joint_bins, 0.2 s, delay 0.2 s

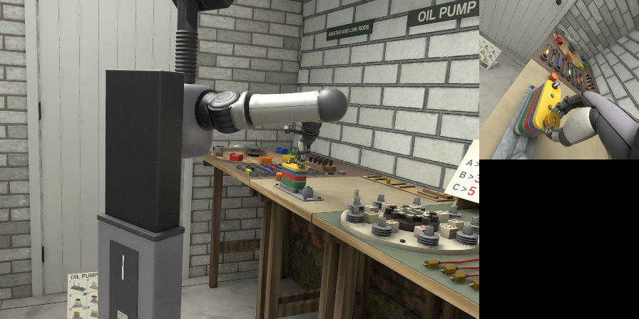R joints 122 75 54 119 -89 -45 6, 465 -185 968, 0 0 -100, 80 60 0, 22, tips 12 23 104, 20 57 106, 6 57 105, -8 36 47. Torso joints 776. Base. Camera -834 -907 1203, 78 60 -16, 62 -78 6

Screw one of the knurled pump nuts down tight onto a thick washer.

125 108 131 135 105 84 220 20 128 128 128 128 128 128 128 128 128 128 128 128 128 128 128 128
